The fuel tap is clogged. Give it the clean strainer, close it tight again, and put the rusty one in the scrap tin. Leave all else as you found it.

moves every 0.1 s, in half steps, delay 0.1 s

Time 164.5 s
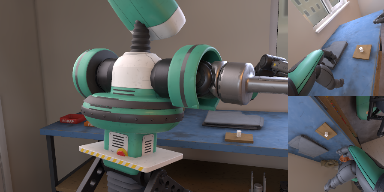C510 R603545526504501600460592501096t515488623i521606624m504606625r487607622l472604602e603527396 L556566563522597498409520464056t515488624i524417626m507418625r490460566l478461560e444555571

R489454517521518562500 L508498494518586501500
R499452518521518562500 L508498494517588502500
R506454517519518562500 L508498494516588504500
R512456514517518563500 L510498493516588504500
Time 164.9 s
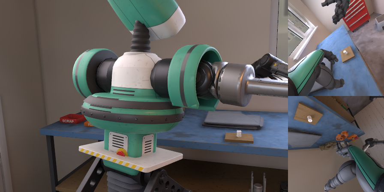C510 R600536529519492598429568519096t515488623i521606624m504606625r487607622l472604602e602529395 L557566562519598499404519520057t515489624i524417626m507417625r490460566l478461560e447552573

R517460511516518565500 L510498493516588504500
R524462509516518565500 L511498491513588504500
R529462508516520565500 L510500490513588504500
R531464505516520565500 L510500490513588504500
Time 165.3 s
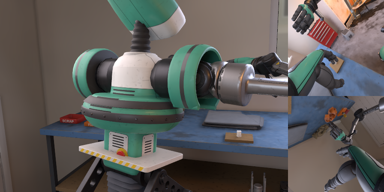C510 R605526532538495592410520539096t515488623i521606624m504606625r487607622l472604602e603528396 L559566561514599498441510580057t515489624i524417626m507417625r490460566l478461560e463550574

R533468503515518566500 L508500491511588505500
R535474500513516565500 L508500488511590505500e587444486
R540482499512516563500 L508500488511590505500e579422487
R544488495512516563500 L508498491510588504500e573414481
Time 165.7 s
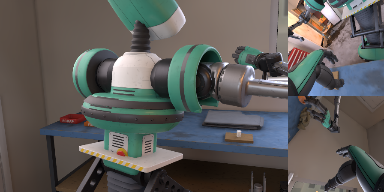C510 R613520533551508586418473551096t515488623i521606624m504606625r487607622l472604602e603531396 L560566559509600498502502600057t515489624i524417626m507417625r490460566l478461560e482542571

R545490493513518562500 L510500490507586504500e570414473
R545494493512520561500 L508500488507584504500e566404466
R547494494512524561500 L507500490507580504500e560396457
R545498493513524562500e502522510 L506498494506570503500e550410453
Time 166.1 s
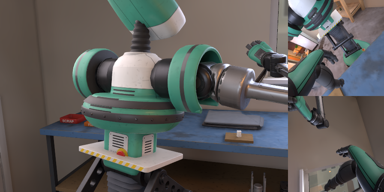C510 R623520532555525580447437556096t515488623i521606624m504606625r487607622l472604602e603535397 L562566557504600499561499579057t515489624i524417626m507417625r490460566l478461560e497524566

R542508488513524562500e497534509 L504502496503558503500e540436455
R542516485513524562500e494536506 L503502497503544503500e529460467
R543524480513526562500 L503500497501530501500e519478477
R543528480513526562500 L501500499501516501500
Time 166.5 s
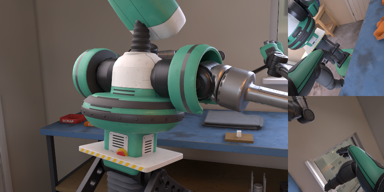C510 R632522529553543573491417555096t515488623i521606624m504606625r487607622l472604602e602540398 L563565556501600500588499547057t515489624i524417626m507417625r490460566l478461560e505509557

R542530479510526562500 L500500500500506500500
R540530478509528561500
R538534475507532559500 L499500499500500500500
R532538472507534559500
